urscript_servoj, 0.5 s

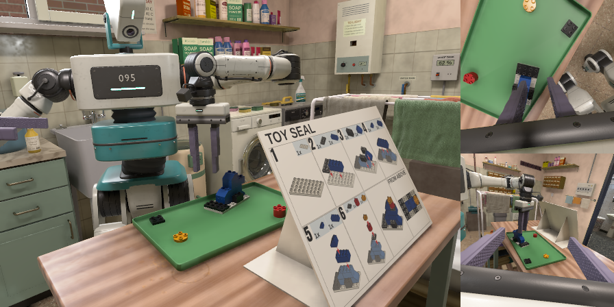R joints 17 48 4 103 -49 80 -60, 423 -192 258, 9 99 -7, 100 -9 0, 128. L joints 96 50 -89 119 -84 93 41, 388 195 119, 0 0 -100, -46 -89 0, 41. Torso joints 333. Base. Camera 1170 96 358, -95 20 -25, 22 98 -4
servoj([0.3017, 0.8300, 0.0627, 1.7969, -0.8528, 1.4010, -1.0526]) # right
rq_move(0) # right
servoj([1.6761, 0.8803, -1.5561, 2.0781, -1.4628, 1.6210, 0.7210]) # left
rq_move(173) # left
set_torso([0.333])
set_base([0.000, 0.000, 0.0000])

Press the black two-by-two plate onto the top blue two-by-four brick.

servoj([1.6035, 0.5055, -1.6105, 1.8316, -1.5501, 1.5390, 1.4600]) # left
set_base([0.000, 0.000, 0.0001])
